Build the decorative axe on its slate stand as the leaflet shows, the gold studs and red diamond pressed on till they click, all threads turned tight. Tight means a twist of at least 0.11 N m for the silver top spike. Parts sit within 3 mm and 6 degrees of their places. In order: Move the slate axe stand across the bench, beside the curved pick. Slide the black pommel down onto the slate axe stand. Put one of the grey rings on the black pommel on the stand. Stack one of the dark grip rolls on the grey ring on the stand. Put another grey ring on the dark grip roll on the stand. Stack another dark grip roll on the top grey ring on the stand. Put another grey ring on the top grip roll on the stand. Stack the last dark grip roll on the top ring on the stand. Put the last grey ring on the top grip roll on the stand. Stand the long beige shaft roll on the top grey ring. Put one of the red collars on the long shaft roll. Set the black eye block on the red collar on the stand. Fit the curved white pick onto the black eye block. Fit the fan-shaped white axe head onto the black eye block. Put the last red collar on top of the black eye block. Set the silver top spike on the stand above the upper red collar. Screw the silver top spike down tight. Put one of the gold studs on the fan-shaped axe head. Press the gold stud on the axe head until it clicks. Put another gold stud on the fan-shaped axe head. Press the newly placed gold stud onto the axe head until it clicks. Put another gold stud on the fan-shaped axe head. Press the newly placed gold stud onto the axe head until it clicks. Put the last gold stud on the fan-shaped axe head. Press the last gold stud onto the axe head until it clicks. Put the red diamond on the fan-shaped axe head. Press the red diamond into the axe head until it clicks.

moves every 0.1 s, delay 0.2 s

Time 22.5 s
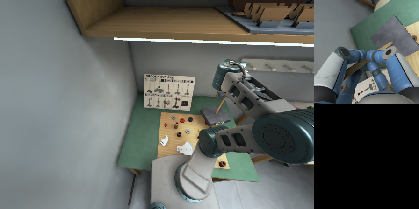C550 R603606358548581533417555488006t500489657i510500656m500513657r489500657e573551271

R461495485495497498500
R461495487496498498500e476506509
R462496487495498498500e454507499
R459497487495499497500e447505495
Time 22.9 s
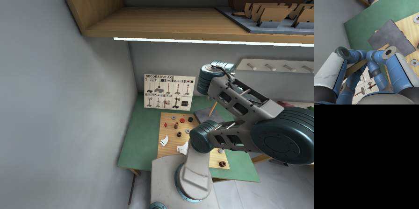C550 R587605352548582531418555481006t500489657i510500656m500513657r490500657e571554275

R460497487496499497500e451503495
R461498488497499498500e456501496
R460498489497499499500e461499497
R460498490497500499500e464497499
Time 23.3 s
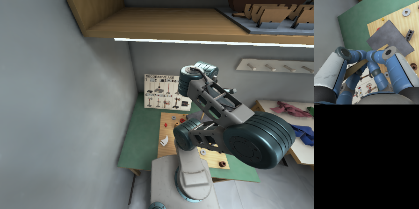C550 R572606347548583528420555476006t500489657i510500656m500513657r489500657e551556271

R460498491e467495499
R460499490498500499500e470495499
R461499490e473495499
R461499490499501499500e474495499
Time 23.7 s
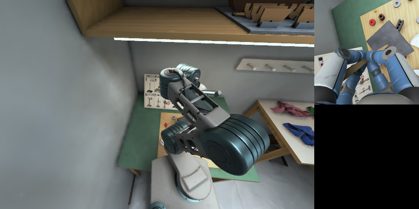C550 R555607344547584526419553474006t500489657i510500656m500513657r489500657e538554270

R461500489e474493498
R461500489500502500500e474493497
R461500489e473493495
R462501488501502500500e473493494
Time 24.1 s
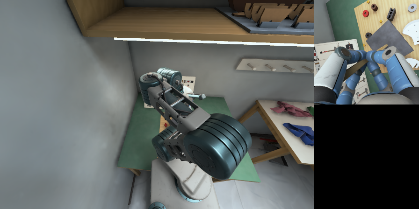C550 R539609340547585525419553475006t500489657i510500656m500513657r489500657e529551268

R462502487501502500500e474493493
R463502486502503500500e475493492
R464505486502503500500e475494491
R463504484503504501500e476495490
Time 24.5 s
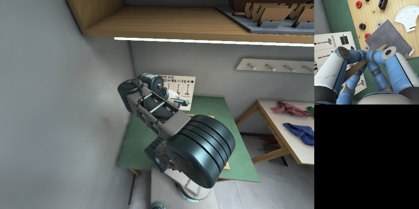C550 R523611335546585526417552479005t500489657i510500656m500513657r489500657e519549265

R463504483503504501500e478496490
R464503482504504502500e483497492
R465505481505504502500e487498494
R466504478506505502500e488498495
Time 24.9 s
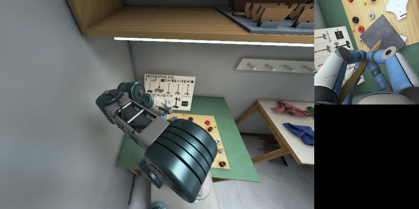C550 R508614329547584527415551486005t500489657i510500656m500513657r489500657e510547261

R468502476507506501500e487498495
R470502477508507501500e486498494
R473503477509507501500e484499493
R475504477509507501500e484500492
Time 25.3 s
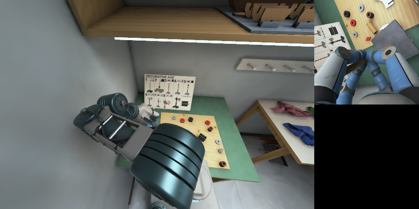C550 R494618321545584531413549497006t500488658i510500656m500513656r489500657e506546259

R477503478508506501500e485500492
R480502481507505501500e487500492
R484501483507505501500e489501492
R488500486506504501500e491501493
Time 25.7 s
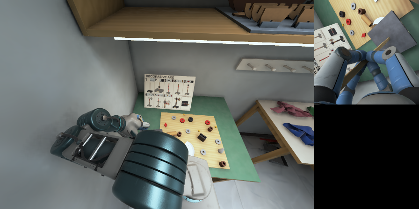C550 R484621312547581536412546511005t500489657i510500656m500512656r489500657e500546255

R491498488504503501500
R496497493
hold
hold
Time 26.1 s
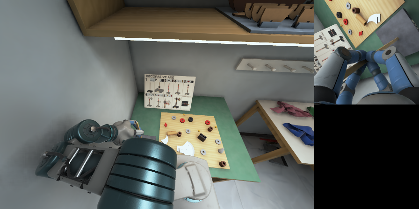C550 R479623307546580539411543518005t500489657i510500656m500512656r488500657e497546253

R501495500502500499500
hold
hold
R498497497
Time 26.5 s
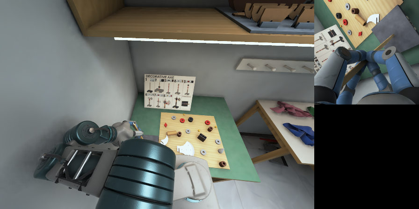C550 R479623307547579539412543518005t500489657i510500656m500512656r489500657e497546253

R498498496
R497499495
R497500495501499499500
R497501496
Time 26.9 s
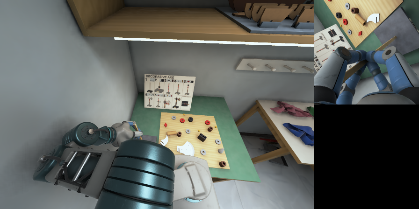C550 R478623306547579539412543518005t500489657i510500656m500512656r488500657e497546253

R498501497502499499500
R499500498
R501499499
R502498500
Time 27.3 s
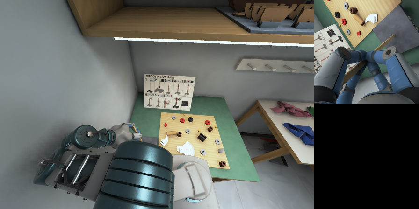C550 R477626305547579540412543518005t500489657i510500656m500512656r489500657e496546252

R503497501
R504497502
R505497503
R505498503
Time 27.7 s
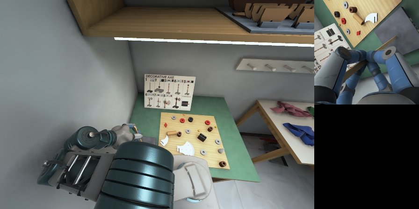C550 R478627306546579541411543518005t500489657i510500656m500512656r488500657e497546253

R504498502
R503497502
R503497502
R503497502
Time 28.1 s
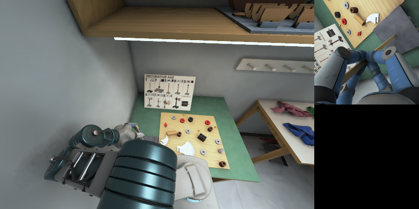C550 R480628307547579540412543517005t500489657i510500656m500512656r488500657e498546253

R503497501
R502497501
R503501501t500520487i474500481m500472481r528500480
R502501501t500507497i491500495m500490495r510500495
